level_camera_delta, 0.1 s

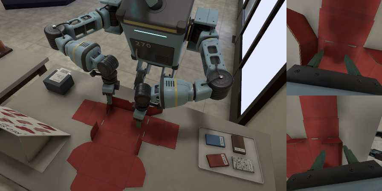R -137 673 565, -3 100 -2, 10 2 99, 56. L 21 742 475, 0 100 1, -33 1 -95, 66. Base. Camera 778, 3 76 65, 100 -4 0

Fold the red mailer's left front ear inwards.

R492495492499481503500 L535467482503499499500 B500500500
